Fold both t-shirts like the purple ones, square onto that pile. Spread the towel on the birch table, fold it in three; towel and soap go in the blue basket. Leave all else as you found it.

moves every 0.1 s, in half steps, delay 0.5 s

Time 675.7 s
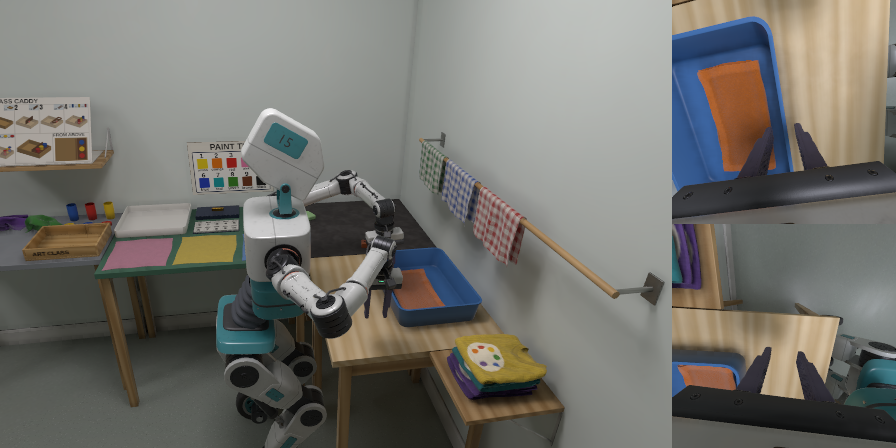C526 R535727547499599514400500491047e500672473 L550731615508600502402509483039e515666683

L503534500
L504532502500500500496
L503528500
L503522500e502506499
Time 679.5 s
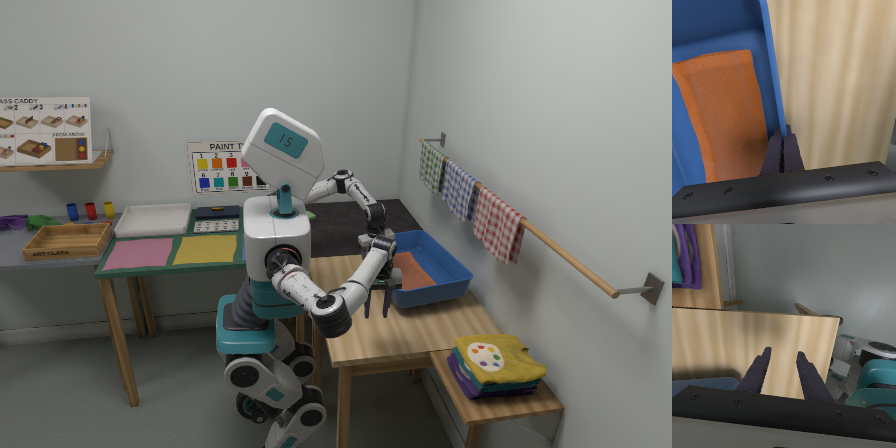C526 R536727547499599514400500491047e500672473 L545739627511599503406511469003e511670695

L488492526502494496500e486494520
R500500500 L488492526502492499500e486494520
L486492527502490499500e484492521
L486492530502492496500e481494524
L488492532503492495500e481494524
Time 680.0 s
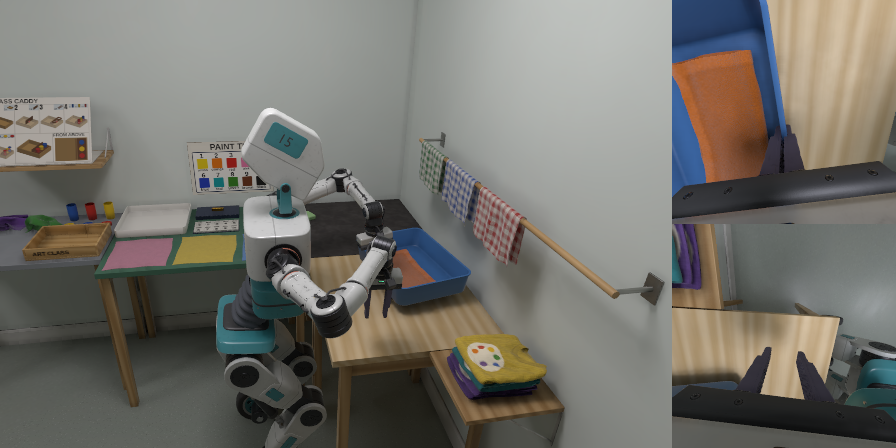C526 R536727547499599514400500491047e500672473 L544738630511599504407512465003e510669698

L488492532502490496500e481494521
L488494532503490497500e481494521
L489494533503490497500e480496522
L492494533503488497500e478498527
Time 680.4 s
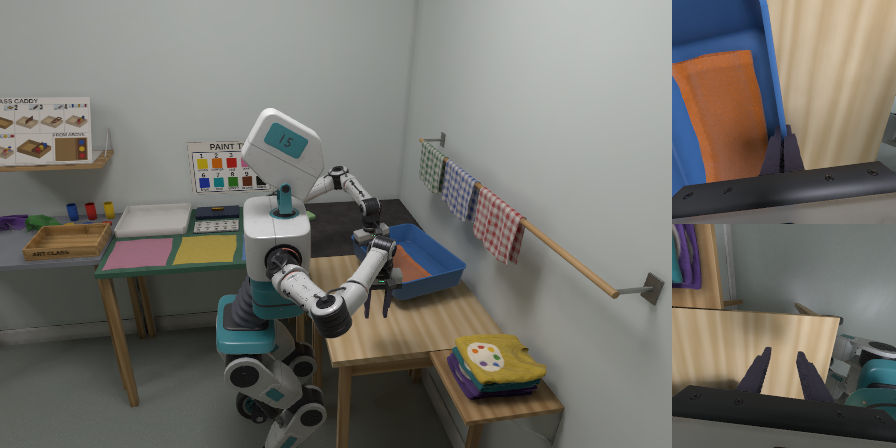C526 R536727547499599514400500491047e500672473 L541737635511599504409511460003e507668703

L492494533502488496500e478500524
L492494533502488496500e477496522
L491494536503486497500e477496522
L491494536503486497500e475498524
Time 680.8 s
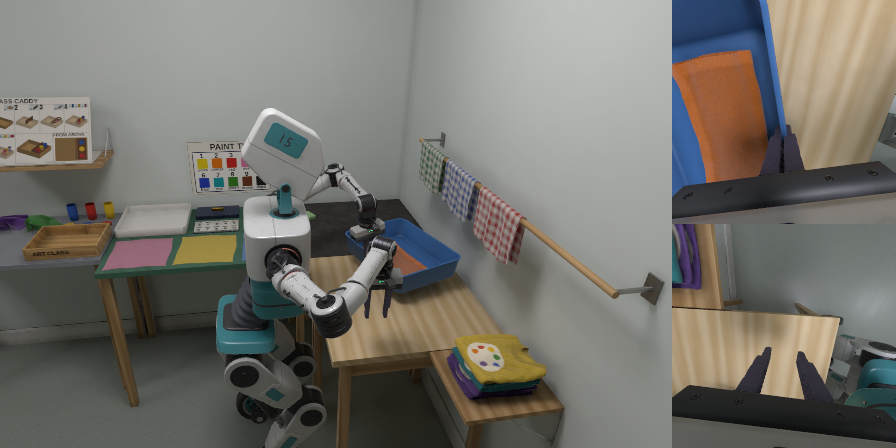C526 R536727547499599514400500491047e500672473 L538736642511599506412512453003e502668708

L493494538503486497500e476498521
L493494538503484497500e474500522
L491494536503484497500e474500522
L491494536503486497500e474502522
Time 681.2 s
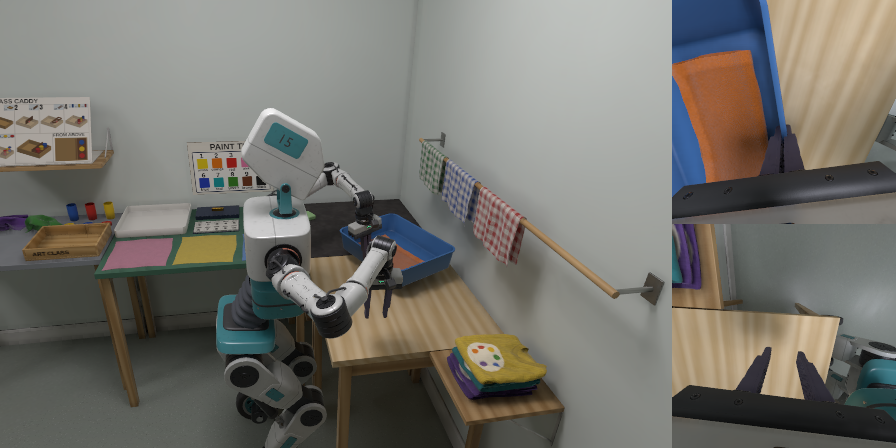C526 R536727547499599514400500491047e500672473 L536735650511599506417513445003e497668714

L491494539503486497500e473500521
L491496539503484497500e472498519
L491494539503484497500
L491494539504484499500
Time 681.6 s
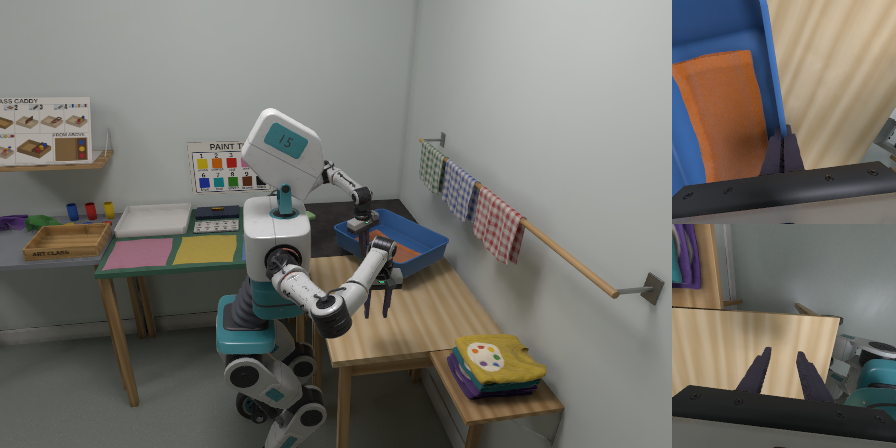C526 R536727547499599514400500491047e500672473 L534735658510599508424513436003e491669719

L492494541504484499500
L492496541503482497500
L492496541505482496500
L491496542505484496500
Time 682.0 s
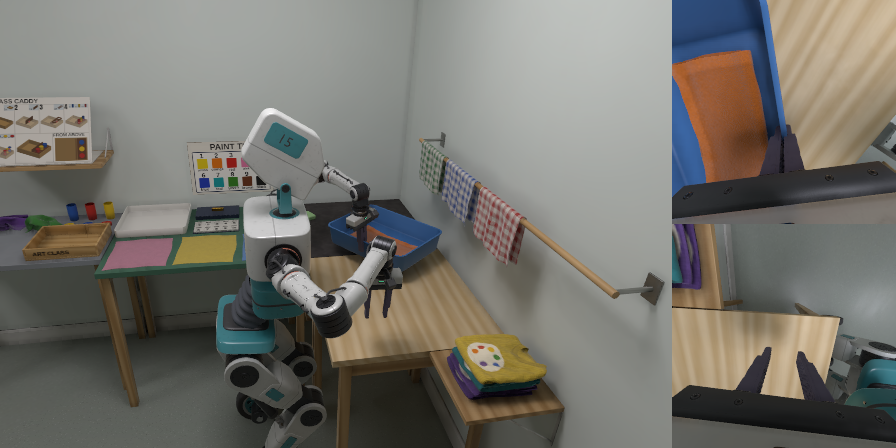C526 R536727547499599514400500491047e500672473 L532734666509599509432512427003e485669724

L491496542504484499500
L491496542504482499500
L492498543503482497500
L494498545503484497500
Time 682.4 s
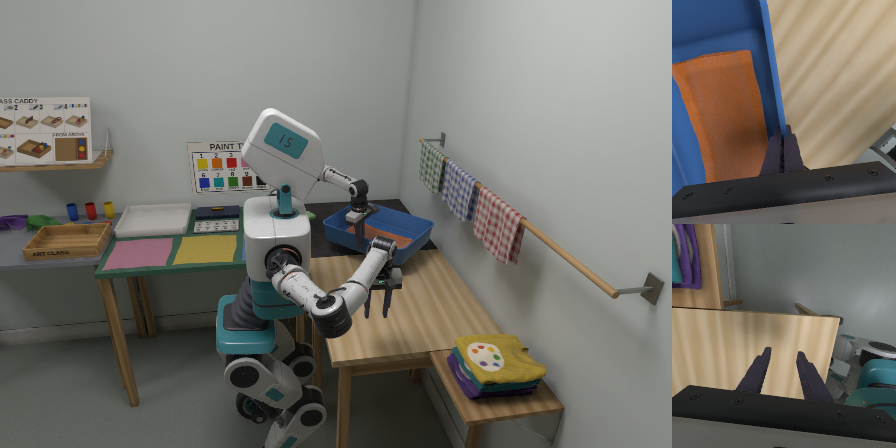C526 R536727547499599514400500491047e500672473 L530733675507599510443512419003e479670728

L494496545504484499500
L495496546504484499500
L499496548504482499500
L500498550504482499500e477498507
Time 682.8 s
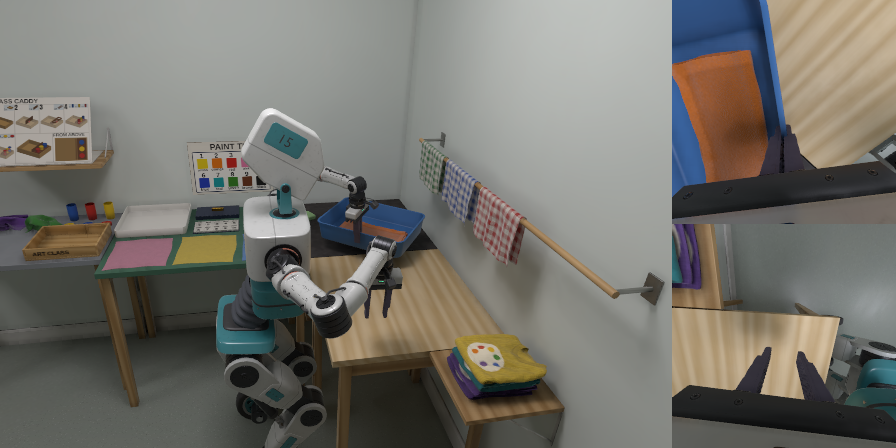C526 R536727547499599514400500491047e500672473 L528733684506599511454513412003e472672731

L503498550504482499500
L506496550504484499500
L506498550504484499500
L507498552504482499500
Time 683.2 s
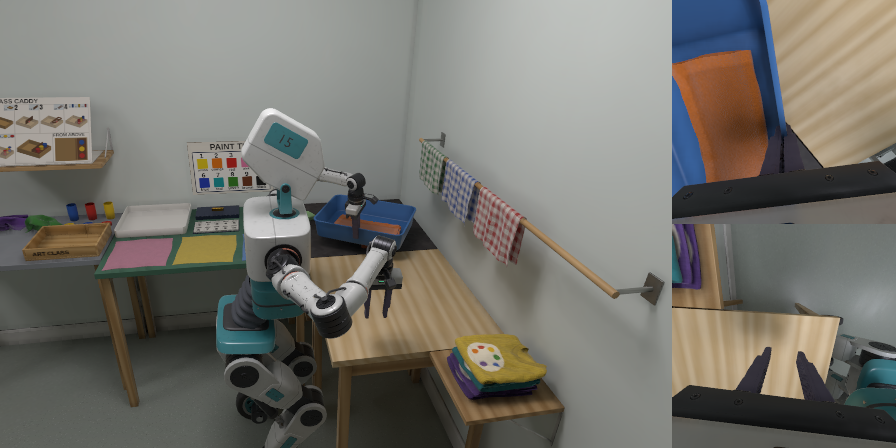C526 R536727547499599514400500491047e500672473 L527733694505599512466513407003e466674734

L509496550506482498500
L512496548506484498500
L512496548504484499500
L513496546504484499500
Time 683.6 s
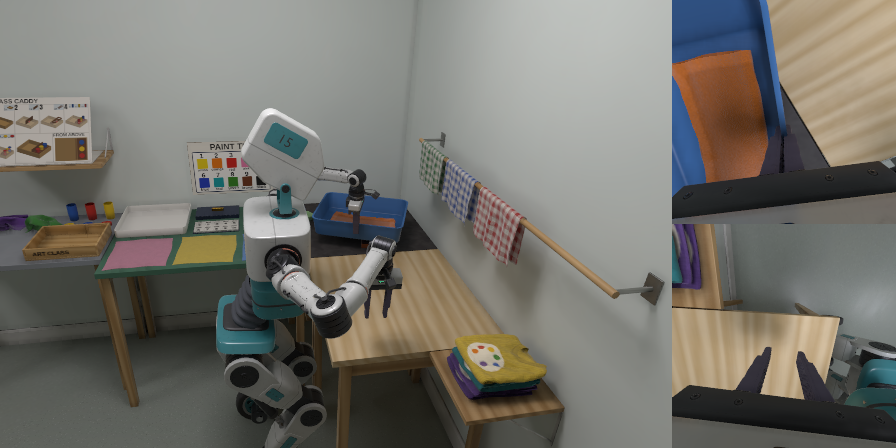C526 R536727547499599514400500491047e500672473 L527733705503599512479512403003e461675735

L515496545504484499500
L515498542506484500500
L514498541506484500500
L515496537504486499500
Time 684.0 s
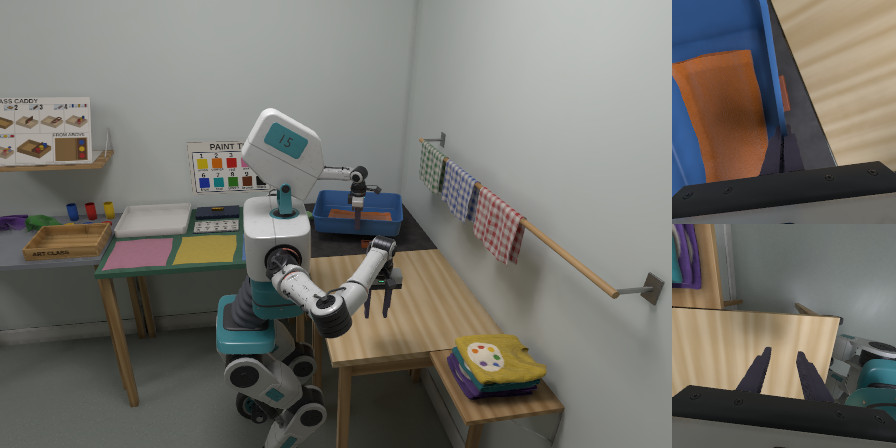C526 R536727547499599514400500491047e500672473 L529733716502599513492513401003e459676736

L518496537504488499500
L522498539504492499500
L527500538504494499500e523492493
L531500537504492499500e529490491
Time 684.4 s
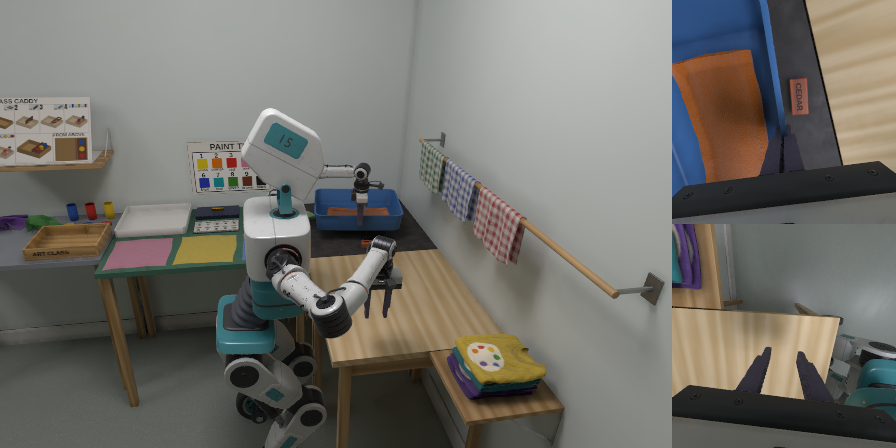C526 R536727547499599514400500491047e500672473 L533733726500599512504512401003e460677736

L532500538506492500500e535490489
L534502537506492500500
L533504532504492499500
L530504529504494499500
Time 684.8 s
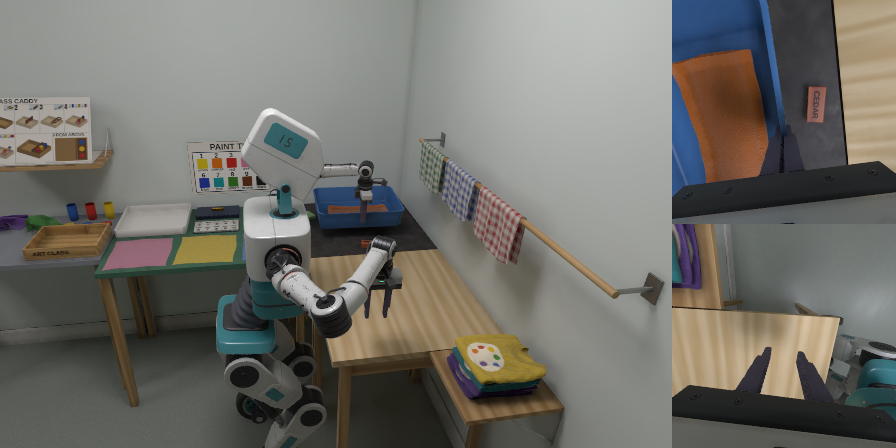C526 R536727547499599514400500491047e500672473 L537733734499599512513512402003e463676735

L528504526506494500500
L524504522506494500500
L520506517506494500500
L516506513504496499500
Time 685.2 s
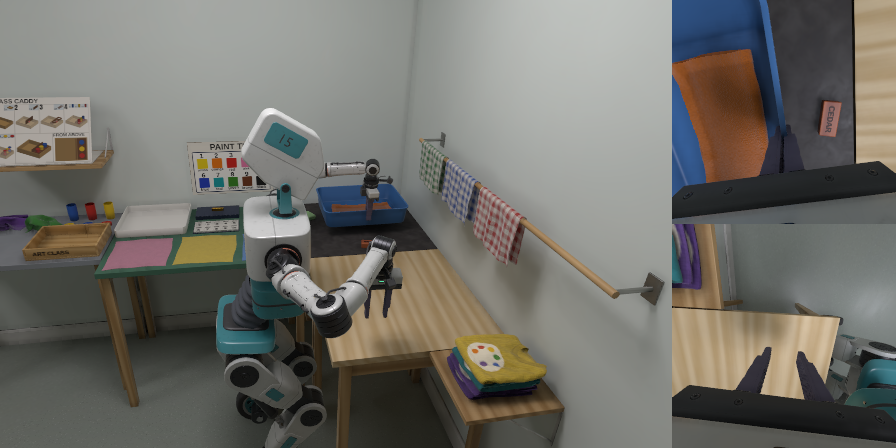C526 R536727547499599514400500491047e500672473 L544734742498599512519512403003e470675732

L512508508503496500500
L508512506
L507518505
L507522505
